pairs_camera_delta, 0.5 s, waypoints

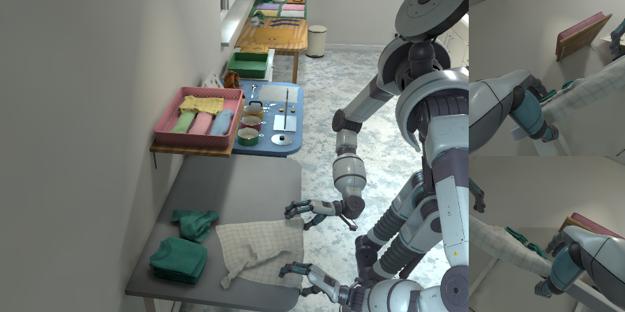R 254 273 1657, -80 53 27, -59 -63 -50, 80, tips 22 7 154, 30 107 154, 6 107 155. L 205 444 1407, -74 33 59, 55 79 25, 81, tips 21 -7 153, 30 -109 155, 6 -108 155. Base. Camera 1892, -1 -83 -56

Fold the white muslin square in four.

R: position x=+12 y=-6 z=-5 grip=-11 thumb thumb_x=+0 thumb_y=+7 thumb_z=+0 index index_x=+0 index_y=-5 index_z=+0 middle middle_x=+0 middle_y=-6 middle_z=+0 | L: position x=+16 y=-6 z=-8 grip=-11 thumb thumb_x=+0 thumb_y=-8 thumb_z=+0 index index_x=+0 index_y=+5 index_z=+0 middle middle_x=+0 middle_y=+6 middle_z=+0 | base forward=+0 left=+0 turn_left=+0.0
